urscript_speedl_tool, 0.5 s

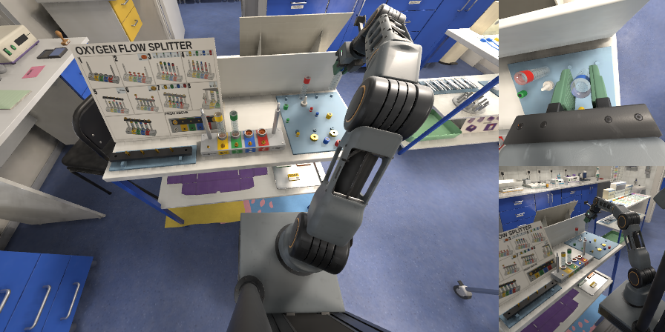R 346 349 647, -5 86 50, 99 0 11, 23. Base. Camera 495, 0 86 52, 100 0 0

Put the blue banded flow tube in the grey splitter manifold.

speedl(in_tool([-0.035, -0.195, -0.137, 0.00, 0.00, 0.00]), a=5)
rq_move(219)
set_base([0.000, 0.000, 0.000])
